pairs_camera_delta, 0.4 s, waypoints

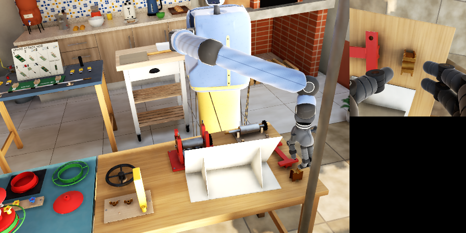R 561 196 1347, 11 85 52, 29 47 -83, 46, tips 0 -34 176, 15 34 178, -15 33 178. Base. Camera 1039, -11 -85 -52

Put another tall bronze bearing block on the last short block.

position x=+1 y=+22 z=+12 rotation rx=+0.2 ry=-0.3 rz=+0.1 grip=+1 thumb thumb_x=+0 thumb_y=+0 thumb_z=+0 index index_x=+0 index_y=+0 index_z=+0 middle middle_x=+0 middle_y=+0 middle_z=+0 | base forward=+0 left=+0 turn_left=+0.0
